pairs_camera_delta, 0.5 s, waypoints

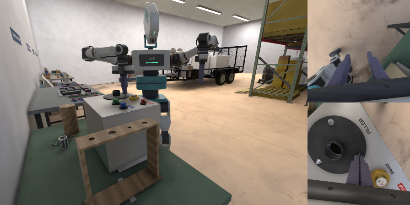R -186 -66 919, 2 96 28, 99 2 -14, 2. L 310 -143 939, 2 96 28, -22 28 -94, 47. Base. Camera 522, -2 -96 -28

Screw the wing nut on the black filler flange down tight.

R: position x=+0 y=+0 z=+0 rotation rx=+0.5 ry=+29.3 rz=+8.7 grip=-2 | L: position x=+0 y=-1 z=+0 rotation rx=-0.1 ry=-0.7 rz=-0.3 | base forward=+0 left=+0 turn_left=+0.0
